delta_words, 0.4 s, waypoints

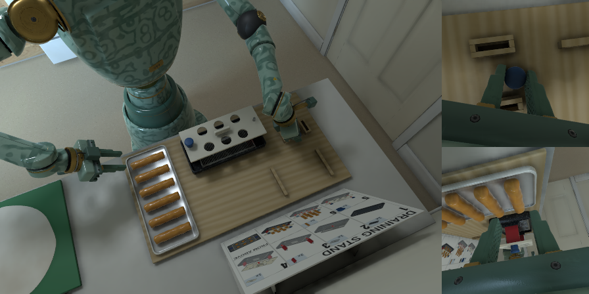R -327 815 364, 66 70 28, -40 0 92, 39. L 228 878 481, 45 89 3, 5 0 -100, 26. Base. Camera 912, -2 89 45, 100 3 0

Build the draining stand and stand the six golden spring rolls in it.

R right 0 L left 8 up 28 cw 6 close 26 B500500500
